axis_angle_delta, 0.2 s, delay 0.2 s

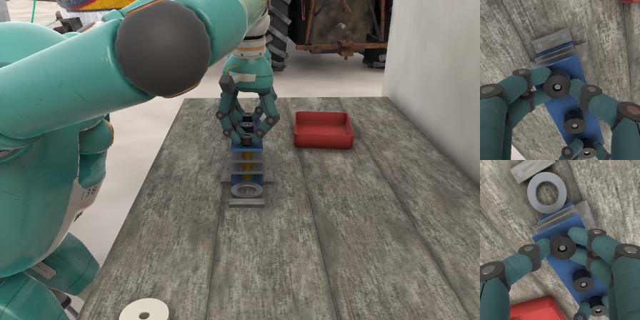R 453 -48 96, -1 4 -100, -92 38 2, 15, tips 0 -16 144, 12 16 146, -12 16 146. L 450 71 95, -1 -4 -100, 93 -38 0, 15, tips 0 16 143, 12 -17 146, -12 -15 145. Base. Camera 476 -784 385, -5 91 -42, 100 4 -2

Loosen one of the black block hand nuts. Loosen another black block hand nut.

right position: 0.0 0.2 0.1; rotation: 0.01 -0.04 1.00 55.8; gripper: 0.1; thumb: 0.0 3.0 -1.7; index: 0.0 -2.5 -1.1; middle: 0.0 -2.4 -1.1
left position: 0.0 0.2 0.1; rotation: 0.01 0.04 1.00 55.9; gripper: 0.0; thumb: 0.0 -3.1 -1.8; index: 0.0 2.9 -1.4; middle: 0.0 2.6 -1.4
